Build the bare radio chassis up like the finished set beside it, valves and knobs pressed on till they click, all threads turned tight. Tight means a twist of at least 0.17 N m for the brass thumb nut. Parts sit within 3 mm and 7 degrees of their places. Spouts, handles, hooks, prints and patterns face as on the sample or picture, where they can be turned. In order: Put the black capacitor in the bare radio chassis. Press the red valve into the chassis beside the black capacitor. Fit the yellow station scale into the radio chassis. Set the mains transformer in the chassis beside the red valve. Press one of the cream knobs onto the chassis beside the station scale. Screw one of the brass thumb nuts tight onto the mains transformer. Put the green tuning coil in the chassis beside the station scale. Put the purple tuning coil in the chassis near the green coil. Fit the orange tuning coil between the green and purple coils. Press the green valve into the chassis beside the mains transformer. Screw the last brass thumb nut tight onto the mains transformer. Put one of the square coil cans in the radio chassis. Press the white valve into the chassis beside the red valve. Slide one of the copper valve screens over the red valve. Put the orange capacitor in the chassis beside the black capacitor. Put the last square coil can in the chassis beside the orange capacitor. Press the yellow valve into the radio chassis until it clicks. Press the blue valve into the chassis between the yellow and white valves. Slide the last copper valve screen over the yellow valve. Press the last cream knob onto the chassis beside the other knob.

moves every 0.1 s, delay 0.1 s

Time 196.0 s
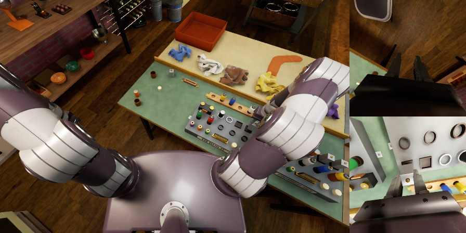C562 R609687333499600500414500550030e588568308 L388663313500600500400500500034e419550288 E500562

R499506500500499500500
R499513501500498499500
R500514501501498499500
R500511500
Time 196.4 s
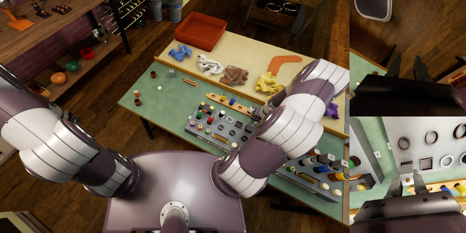C562 R609692333500600500412500548030e588572310 L388663313500600500400500500034e419550288 E500562

R500510499
R499512498
R499516499
R500518499
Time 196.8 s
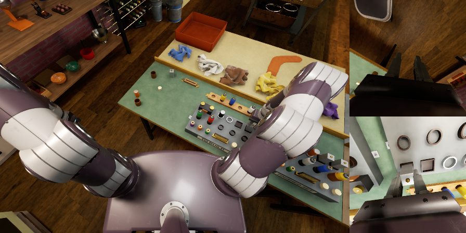C562 R610694334501600501412500548030e590574312 L388663314500600501400500500034e420550289 E500562

R500517499
hold
hold
hold
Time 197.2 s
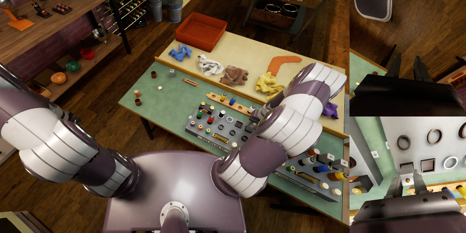C562 R610694335501600501412500548030e591575312 L388663314500600501400500500034e420550289 E500562

R499511499
R499506498
R499502498
R499500499499500501511
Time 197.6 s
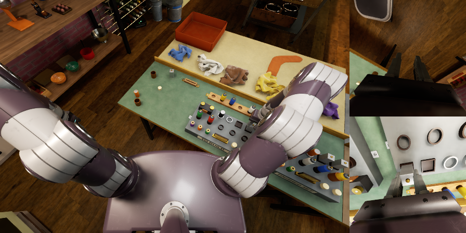C562 R609694334501600501412500548030e589574311 L388663313500600500400500500034e419550288 E500562

R499499499
hold
hold
hold
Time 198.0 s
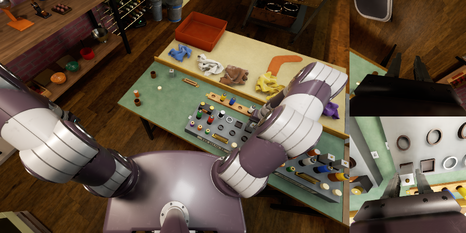C562 R609694334500600500412500548041e589574311 L388663313500600500400500500034e419550288 E500562

hold
R500491499
R500482499
R500474499
R499470498
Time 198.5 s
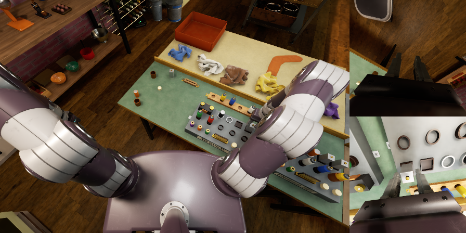C562 R609689333500600500412500548041e587569308 L388663313500600500400500500034e419550288 E500562

R499470498
R500472499
R500478500
R500486499
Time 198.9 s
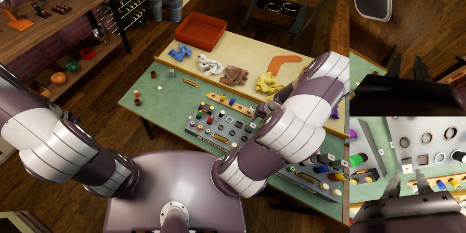C562 R609677334500600500412500548041e584560304 L388663313500600500400500500034e419550288 E500562

R500493499
hold
hold
hold
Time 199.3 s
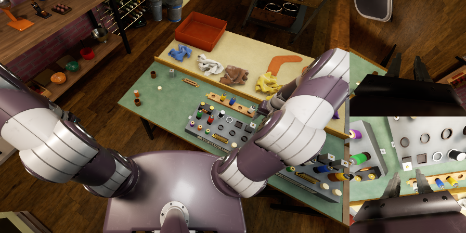C562 R609674333500600500412500548041e583559304 L388663313500600500400500500034e419550288 E500562

B500496497
B500485486
B500470472
B499456460
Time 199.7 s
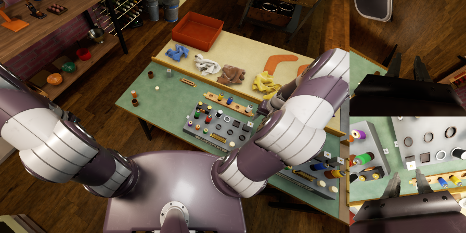C562 R610673333501600500412501548041e587559304 L389664313501600500400501500034e423550288 E500562

B498448453
B498444450
B499447451
B499455458
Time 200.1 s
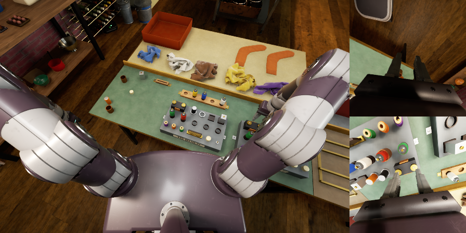C562 R608675333499600500412499548041e581559303 L387663313500600500400500500034e417550287 E500562

B499467469
B499482483
hold
hold
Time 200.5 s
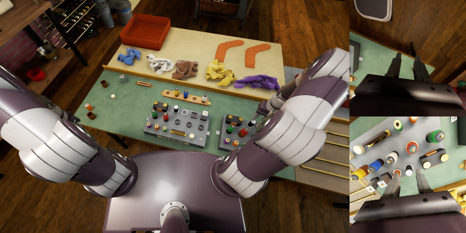C562 R607674333499600500412499548041e581559304 L386663313500600500400500500034e416550288 E500562

hold
hold
hold
hold
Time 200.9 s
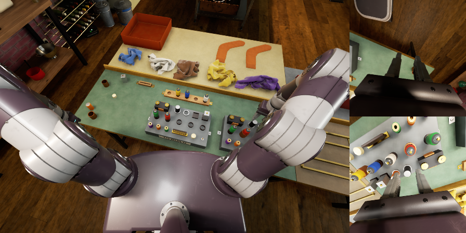C562 R609674333500600500412500548041e583559304 L388663313500600500400500500034e419550288 E500562

hold
hold
hold
hold
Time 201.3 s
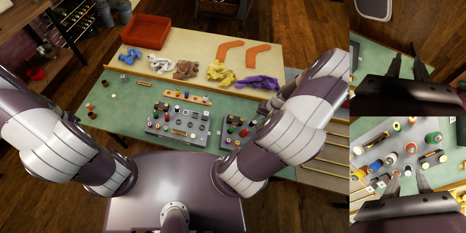C562 R609674333500600500412500548041e583559304 L388663313500600500400500500034e419550288 E500562

R494501506500499500509
R486503514500498500500
R477506522500497500500
R471507528500497500500
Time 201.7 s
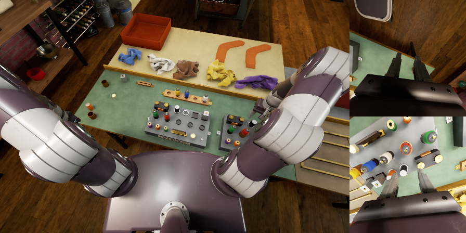C562 R603676339500600500411500546050e580561308 L388663313500600500400500500034e419550288 E500562

R467508532501496500500
R465508534501496501500
R463509535501496501500
R463509534501496500500
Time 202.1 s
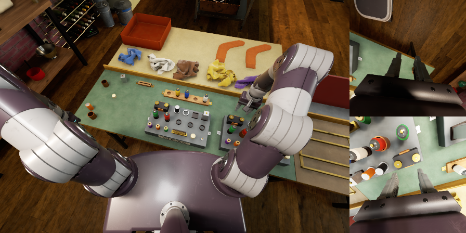C562 R588680354500600500409500541050e572565317 L388663313500600500400500500034e419550288 E500562

R464509534500496500500
R464508535500495501500
R464508535501495501500
R464509534501496501500
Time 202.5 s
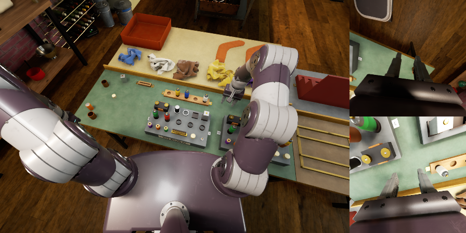C562 R572684369500600499406501534050e562573326 L388663313500600500400500500034e419550287 E500562

R464509534501496501500
R465508534501496500500
R469507531501496500500
R473507526501496501500
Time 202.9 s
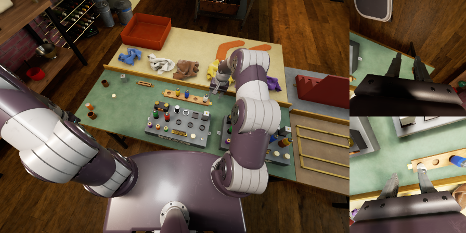C562 R558688384501600499404501529050e553583334 L388663313500600500400500500034e419550287 E500562

R480505519
R488503512501499501500
R495501505501499500500
hold
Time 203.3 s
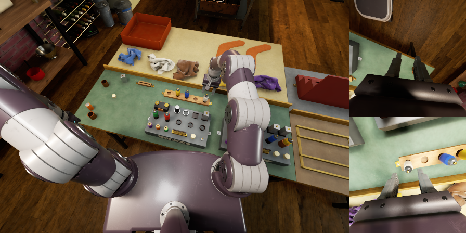C562 R551689390500600500403500526050e550588336 L388663313500600500400500500034e419550287 E500562

hold
hold
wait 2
R502499499
hold
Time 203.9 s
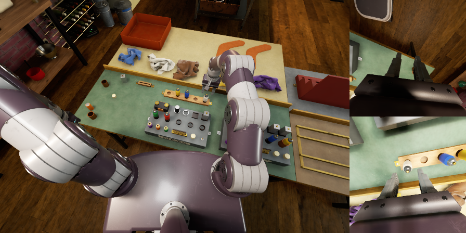C562 R551689390500600500403500526050e550588336 L388663313500600500400500500034e419550287 E500562

hold
hold
R500510499500500501500
R500521500
R501528500
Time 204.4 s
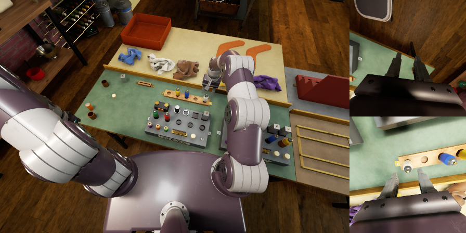C562 R551693390500600500403500526050e550592338 L388663313500600500400500500034e419550288 E500562

R501530499
R501525498
R500518499
R500508499
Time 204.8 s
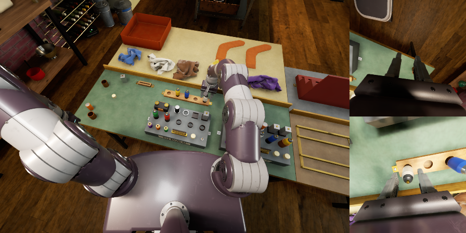C562 R551704390500600500403500526050e550601339 L388663313500600500400500500034e419550287 E500562

R500502499
hold
R501499499500500500460
R501499499500500500460
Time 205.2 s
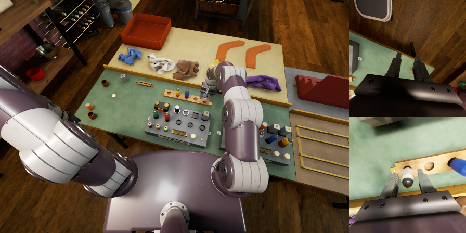C562 R551706390500600500403500526050e550601339 L388663313500600500400500500034e419550287 E500562

R501499499500500500460
R501499499500500500490
R500499499500500500490
R500499499501500500490
hold
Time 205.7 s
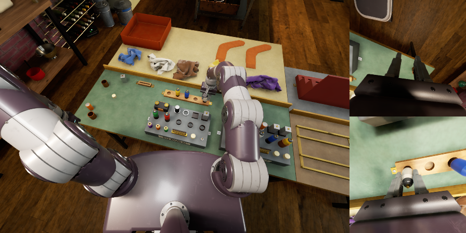C562 R551706390500600500403500526029e550601339 L388663313500600500400500500034e419550287 E500562

hold
hold
hold
R501489499
R500479499
